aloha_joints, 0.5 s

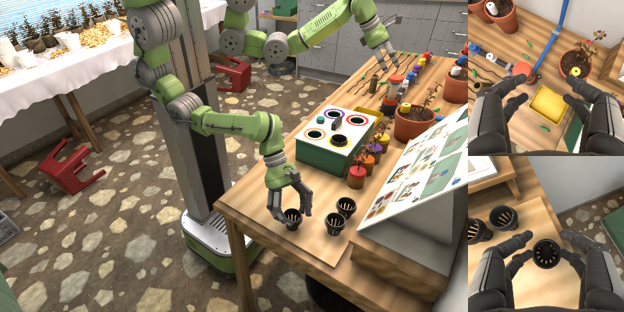R joints -2 -30 65 68 141 84 -89, 560 -243 76, 53 -23 -82, -39 -92 0, 42, tips 19 -28 147, 18 30 147, -18 31 147, -18 -31 147. L joints 26 -19 84 61 143 113 -127, 548 426 253, 49 24 -84, 44 -90 0, 61, tips 19 39 147, 18 -39 147, -18 -39 147, -18 39 147. Torso joints 728. Base. Camera 803 -691 707, -55 55 -63, 77 63 -11
[0.457, -0.326, 1.458, 1.062, 2.496, 1.977, -2.217, 0.49, 0.019, 0.039, 0.147, 0.018, -0.039, 0.147, -0.018, -0.039, 0.147, -0.018, 0.039, 0.147, -0.032, -0.529, 1.129, 1.194, 2.459, 1.466, -1.548, 0.33, 0.019, -0.028, 0.147, 0.018, 0.030, 0.147, -0.018, 0.031, 0.147, -0.018, -0.031, 0.147, 0.728, 0.000, 0.000, 0.000]

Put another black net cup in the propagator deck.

[0.458, -0.327, 1.458, 1.063, 2.496, 1.977, -2.218, 0.49, 0.019, 0.038, 0.147, 0.018, -0.039, 0.147, -0.018, -0.039, 0.147, -0.018, 0.039, 0.147, -0.062, -0.561, 1.165, 1.224, 2.444, 1.510, -1.570, 0.16, 0.019, -0.020, 0.145, 0.018, 0.017, 0.143, -0.018, 0.016, 0.143, -0.018, -0.017, 0.144, 0.728, 0.000, 0.000, 0.000]
